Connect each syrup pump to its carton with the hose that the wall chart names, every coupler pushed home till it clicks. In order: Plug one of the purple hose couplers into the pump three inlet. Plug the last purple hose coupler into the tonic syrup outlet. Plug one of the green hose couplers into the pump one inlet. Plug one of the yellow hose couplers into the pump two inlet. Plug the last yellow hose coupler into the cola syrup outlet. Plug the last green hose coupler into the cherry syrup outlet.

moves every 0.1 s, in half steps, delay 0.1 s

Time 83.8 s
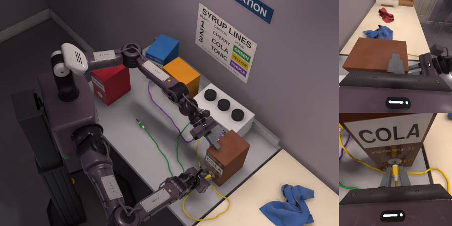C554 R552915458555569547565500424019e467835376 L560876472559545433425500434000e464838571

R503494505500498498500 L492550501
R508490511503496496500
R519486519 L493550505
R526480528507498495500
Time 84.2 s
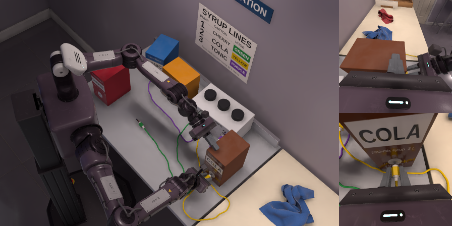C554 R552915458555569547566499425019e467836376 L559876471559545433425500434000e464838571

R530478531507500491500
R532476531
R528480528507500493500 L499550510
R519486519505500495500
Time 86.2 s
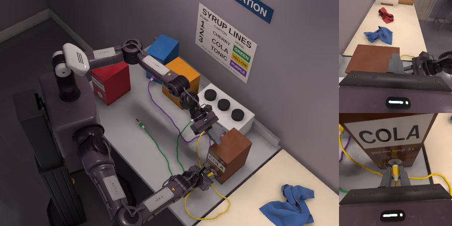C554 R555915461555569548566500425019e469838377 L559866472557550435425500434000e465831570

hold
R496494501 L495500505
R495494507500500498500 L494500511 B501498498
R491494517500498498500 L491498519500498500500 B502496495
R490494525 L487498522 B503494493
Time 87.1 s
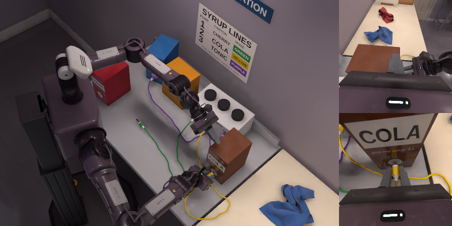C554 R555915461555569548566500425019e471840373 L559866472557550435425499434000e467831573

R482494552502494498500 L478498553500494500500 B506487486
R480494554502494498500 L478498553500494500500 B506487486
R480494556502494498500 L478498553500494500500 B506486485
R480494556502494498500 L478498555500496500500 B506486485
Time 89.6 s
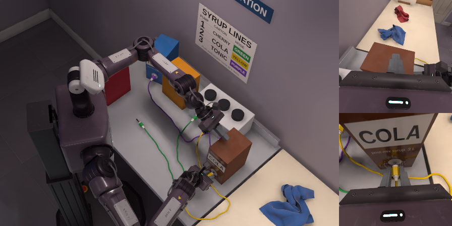C554 R555915461554569548566500425019e482853361 L571867479567554450441498419000e478831575

L555506538503466505500
L553508538503466507500
L549510537503466507500
L545512535503466507500
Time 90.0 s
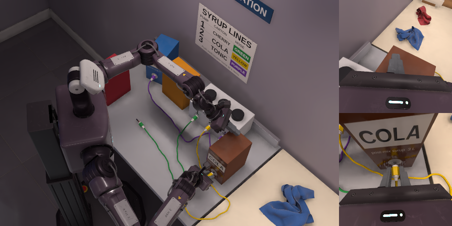C554 R555915461554569548566500425019e482853361 L584869487575558469464498407000e483830567

L542514532503466505500
L536514529503468505500
L525512524503470505500
L517512519501476504500
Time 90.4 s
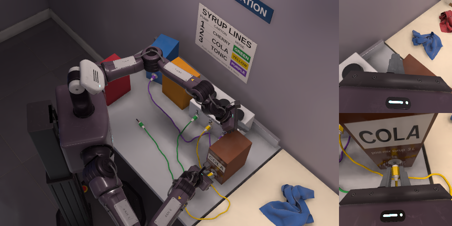C554 R555915461554569548566500425019e482853361 L594872494578562490489499401000e488829556

L514514516502484502500
L510518514502490500500
L505518509500494500500
L501514504
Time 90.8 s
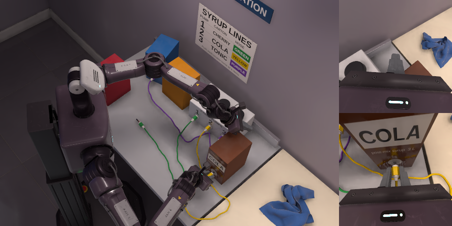C554 R555915461554569548566500425019e482853361 L598876497577564502502500400000e490830549

L500506502
hold
hold
L490504497
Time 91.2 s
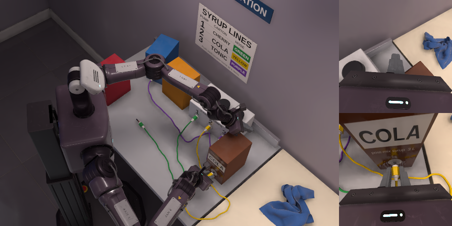C554 R555915461554569548566500425019e482853361 L599878498577564503504500400000e490831549

L485510494
L485512492
L487510492
L487510492
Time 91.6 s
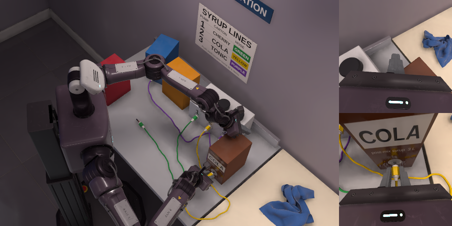C554 R555915461554569548566500425019e482853361 L597880496577564503504500400000e490832549

L487510492
L484516488500502502500
L480520485
R503494507 L478522483
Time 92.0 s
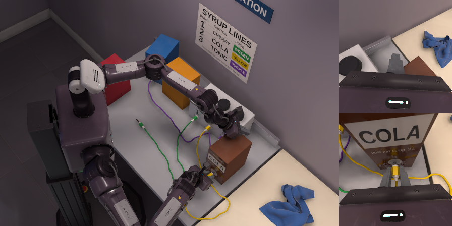C554 R555915461554569548566500425019e482853361 L596881496577563503505499400000e490833549

R510490512502500498500 L478524483
R519486521505500497500
R528480528507500493500 L479524481
R532476529
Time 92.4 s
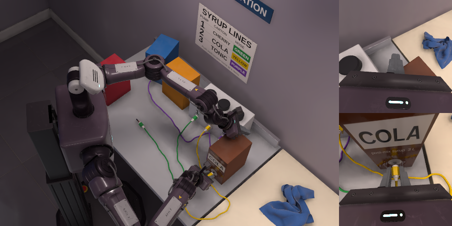C554 R555915461554570547566500425019e483853362 L596881496578562504506499400000e490833549

R530476527509502491500
R521484521507502493500
R512492514503500496500
R503496507500498498500
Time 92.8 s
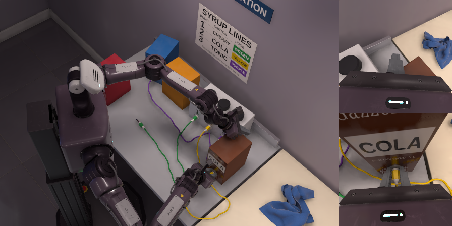C554 R558914464555568548566500425019e484855363 L596881496578563504506499400000e490833549

R498500502
R496500501500500498500
R496500501500500500500
hold
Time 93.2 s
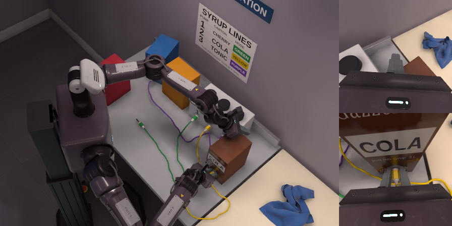C554 R558914464555568548566499425019e484854363 L596881496578563504506499400000e490833549

hold
R498500502
R498498502500500500510
R498498502500500500509
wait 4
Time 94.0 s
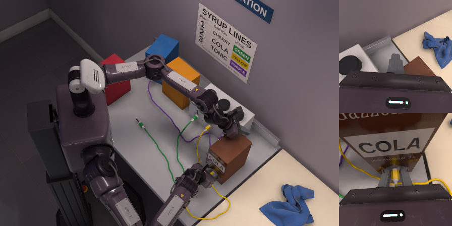C554 R558914464555568548566499425029e484854363 L596881496578563504506499400000e490833549

R496502499
R489504492
R480508485
R475510480
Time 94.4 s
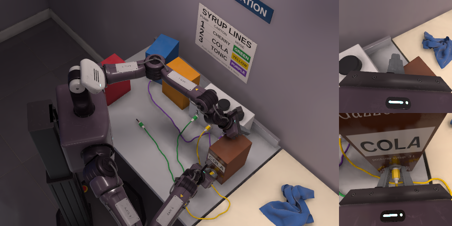C554 R557914463555568548566499425028e483854362 L596881496578563504506499400000e490833549

R475508478
R477508478500500502500
R479508481
R488504488
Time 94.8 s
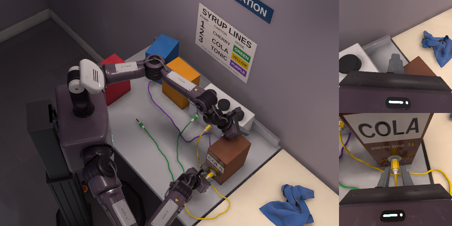C554 R552916458554569548566500425028e479852359 L595881495577563503505499400000e490833549

hold
hold
R498500500500498500472
R498500500
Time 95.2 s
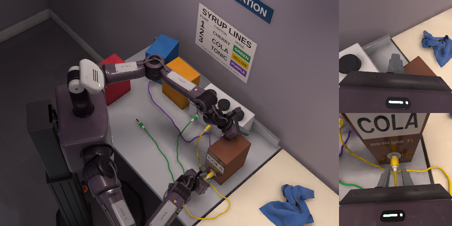C554 R551917457554569548566500425028e478851358 L595881495577563503505499400000e490833549

hold
hold
hold
hold
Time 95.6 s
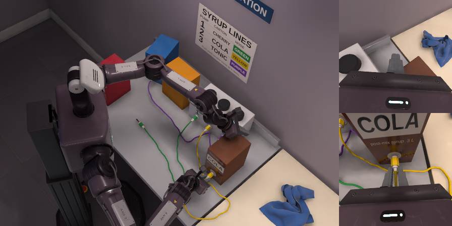C554 R551917457554569549567500426012e478851358 L595881495577563503505499400000e490833549

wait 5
R500500498
hold
hold
R503496505500502498500
R509492509502502498500
R514488512505502497500
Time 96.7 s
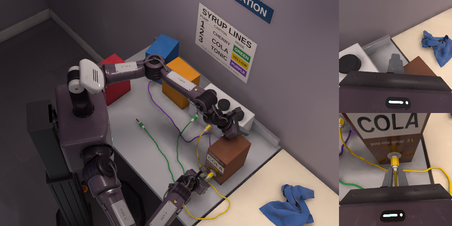C554 R551917457554569548567500426012e478851358 L595881495577563503505499400000e490833549

R518486515
R520484517505502495500
R522482517
R522486517505500495500
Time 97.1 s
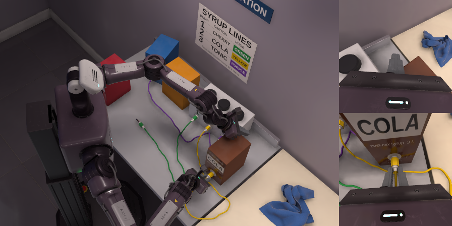C554 R552916458554569548566500425012e479852359 L595881495578563503505499400000e490833549

R520490517503500494500
R511494510503500496500
R504498503
R502498502502500498500
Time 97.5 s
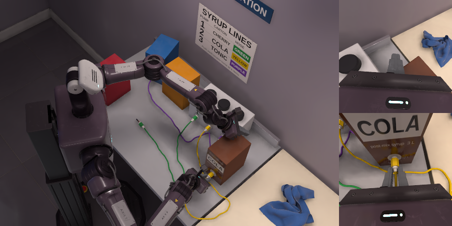C554 R552916458554569548567500426012e479852359 L595881495578563503505499400000e490833549

hold
hold
R502498502 L489512494
R500498502500500500522 L492502499
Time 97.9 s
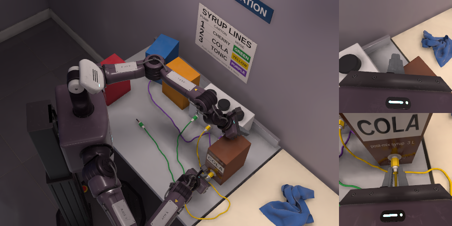C554 R552917458554569549567500426012e479852359 L595881495577563503505499400000e490833549

L497494504
L503484508
R494490497 L505466511
R489482492 L503456510
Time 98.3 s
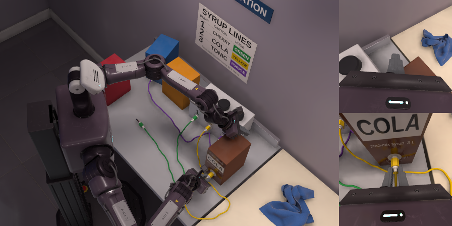C554 R552917458553569549567501426013e479852359 L596879495576564502503500400000e490832549

R485476490 L492460513
R483474489500500500506 L481474519
R483476491500498500500 L471484532500498500500
R481478493500496500500 L459490547
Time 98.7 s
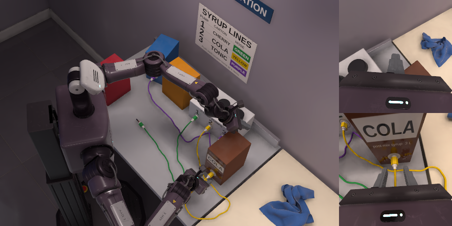C554 R550912456554569549567501426040e476848356 L595872498576564502503500400000e489829552

R474482498500490498500 L445494561500498500500
R469484502500484498500 L435496571500496500500e463496575
R469488506500478500500 L431496575e459498577
R473490506500474500500 L428496576500498500500
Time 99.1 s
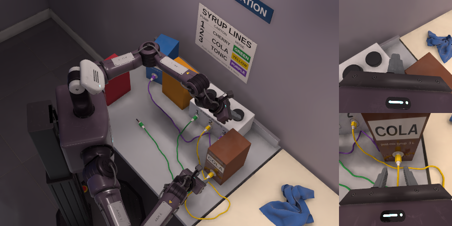C554 R545908455550568553572500431040e472844354 L584870511577564504505500400000e483828567

R477492505500474498500 L428498578
R481492503500476498500 L428496580500498502500
R482494501502478500500 L428494578500496502500
R484494502502482500500 L428494578
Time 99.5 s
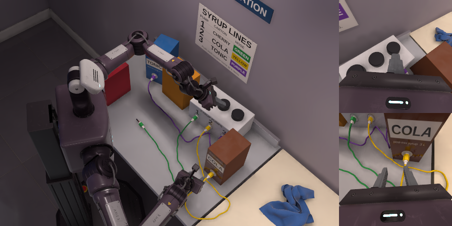C554 R540906456540568562584500446040e470841352 L568869528577564505507500400000e470829584

R488496502500486500500 L428492578500498500500
R490498503500488500500 L428492578500496500500
L428492578
L428492578500498502500
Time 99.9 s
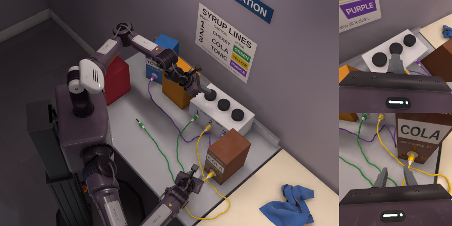C554 R537905456532568567590500456040e470840352 L553867545577564507509500400000e452830598

L428490576500496502500
L433492573
R498498500 L440492566500498500500
L448494555500498500500
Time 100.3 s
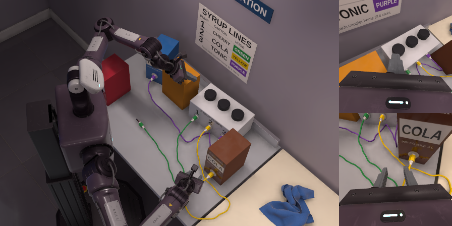C554 R537906456532568567590500457040e470840352 L537866562576564509511500401000e430831605

L459496545500498500500
L469498534
L476500523
L486500514500498500500
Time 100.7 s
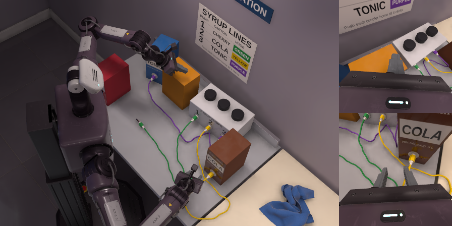C554 R537905456532568567590500457040e470840352 L528865573576564510512500401000e414832606

L493498507
hold
hold
hold
hold
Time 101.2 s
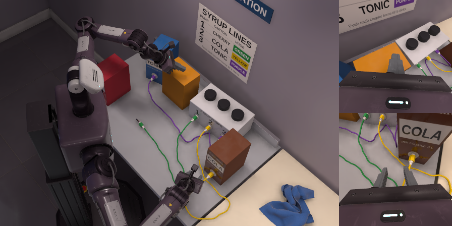C554 R537905456532568567590500457040e470840352 L526865575576564510513500401000e411832606

L498498498
hold
L498500498
L498500498
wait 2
B498501501
B491505503
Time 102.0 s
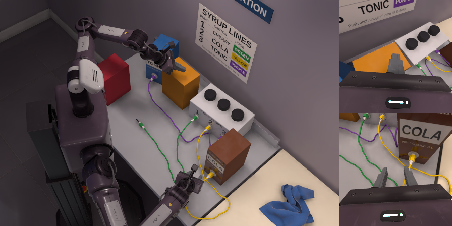C554 R537905456532568567590500457040e470840352 L526865574576564510513500401000e411832606

B480510507
B470516510
B461520513
B454524516
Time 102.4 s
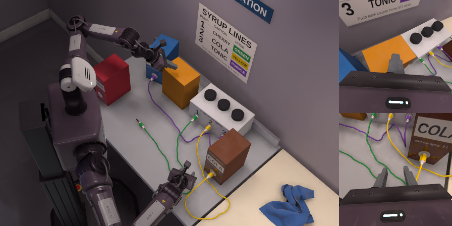C554 R527906462530567568591501459040e463840355 L513865579576564512516500401000e399832608

B449526518
B446528519
B444528520
B444528520
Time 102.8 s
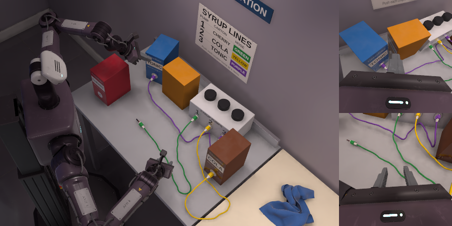C554 R501905475526568569593500464040e445840364 L481865592575564516521500402000e368832613

B446527519
B450526517
B457523515
B464519513
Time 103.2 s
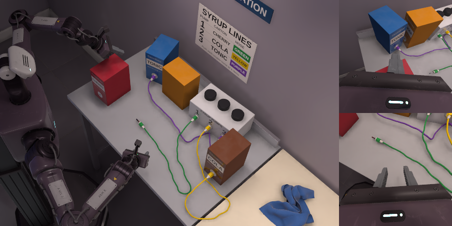C554 R475905486522568570595500470040e425840373 L448865601574564520527500404000e334832617

B473514510
B483509506
B493503502
hold
